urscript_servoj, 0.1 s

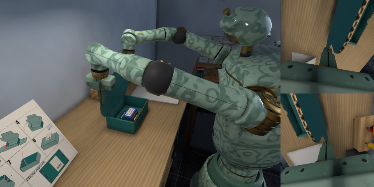R joints 126 12 -113 56 -93 99 -79, 653 -106 183, 8 6 -100, 100 -5 8, 2. L joints 127 18 -116 56 -92 100 -87, 662 171 183, 7 -5 -100, -100 -2 -7, 2. Torso joints 221. Base. Camera 310 728 576, 26 -83 -49, -95 -30 -1
servoj([2.1953, 0.2059, -1.9745, 0.9701, -1.6169, 1.7339, -1.3727]) # right
rq_move(251) # right
servoj([2.2109, 0.3159, -2.0234, 0.9789, -1.6138, 1.7427, -1.5268]) # left
rq_move(251) # left
set_torso([0.221])
set_base([0.000, 0.000, 0.0000])

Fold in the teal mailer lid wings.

servoj([2.2010, 0.2120, -1.9743, 0.9930, -1.6231, 1.7252, -1.3362]) # right
rq_move(255) # right
servoj([2.2140, 0.3213, -2.0229, 0.9911, -1.6149, 1.7414, -1.5115]) # left
rq_move(255) # left
set_base([0.000, 0.000, 0.0003])
